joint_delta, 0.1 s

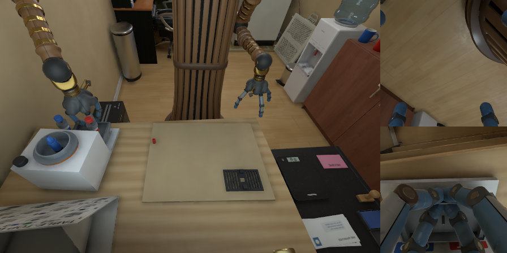R joints 81 93 -130 109 84 -51 -14, 469 -538 850, -3 6 -100, 74 67 2, 2, tips 0 -11 177, 10 -1 178, -1 11 178, -11 1 178. L joints 1 -46 9 138 0 -92 95, 200 322 752, 0 11 -99, 20 -97 -10, 195, tips 0 110 179, 110 0 179, 0 -110 179, -110 0 179. Torso joints 420. Base. Camera 1036 -111 1492, -65 4 -76, 1 100 4

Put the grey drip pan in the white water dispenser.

R491489500481506497496498t500522485i466504474m507468476r532493475 L500500500499500501500500 B500500500
